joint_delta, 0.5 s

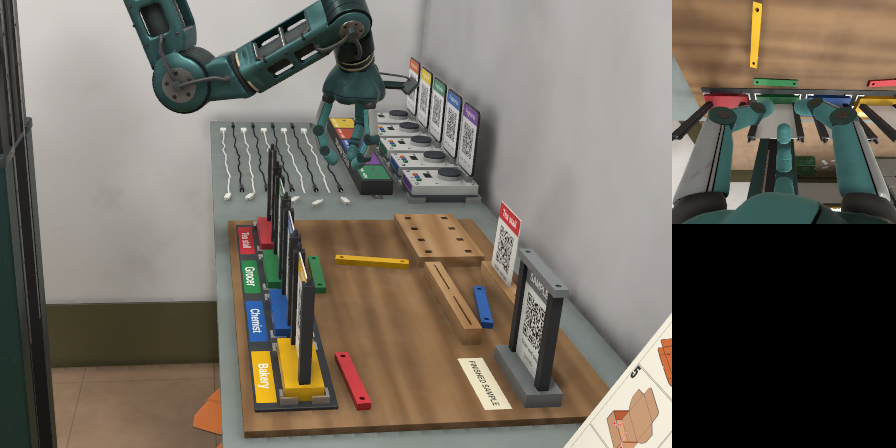R joints 18 15 109 41 -110 122, 448 -47 236, -4 0 -100, -50 -87 2, 29, tips 0 -22 153, 20 12 153, -19 11 153. Torso joints 841. Base. Camera 202 -1348 633, 16 92 -36, 99 -16 5

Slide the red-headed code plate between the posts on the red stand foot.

R488677262494617430499i500500500m500500500 B500500500
